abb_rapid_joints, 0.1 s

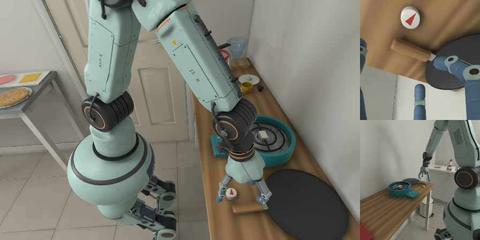R joints 31 12 125 11 21 -43, 374 -231 98, 24 -15 -96, 97 7 23, 85, tips 0 -88 145, 27 16 147, -28 16 147. Torso joints 268. Base. Camera 207 -500 625, -2 74 -67, 100 -4 -8
MoveAbsJ [30.8,11.9,124.5,10.9,20.6,-42.6], vmax, fine, tool0;
g_MoveTo 84.7;
Set_thumb [0.0,-87.6,144.7];
Set_index [27.5,15.6,146.8];
Set_middle [-27.7,15.8,146.5];
Set_torso [267.9];
Set_base [0.0,0.0,0.0];

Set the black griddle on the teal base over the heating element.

MoveAbsJ [30.5,17.0,117.4,7.0,29.2,-38.7], vmax, fine, tool0;
g_MoveTo 84.6;
Set_index [27.9,15.7,146.9];
Set_middle [-27.7,15.7,146.5];
Set_base [-0.2,0.2,0.0];
